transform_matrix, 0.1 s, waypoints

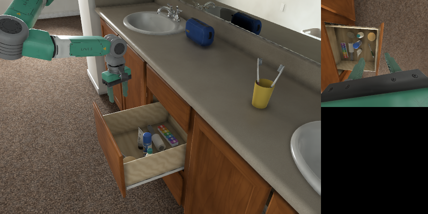R 262 163 480, 0 0 -100, 27 -96 0, 58. Base. Camera 1194 -116 1085, -73 38 -56, 45 90 2
matrix: 0.962 0.274 -0.001 0.262 0.274 -0.962 -0.001 0.163 -0.001 0.000 -1.000 0.480; gripper: 0.058
base: 0.000 0.000 0.000

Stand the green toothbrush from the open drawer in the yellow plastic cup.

matrix: 0.964 0.266 0.000 0.215 0.266 -0.964 0.000 0.183 0.000 0.000 -1.000 0.412
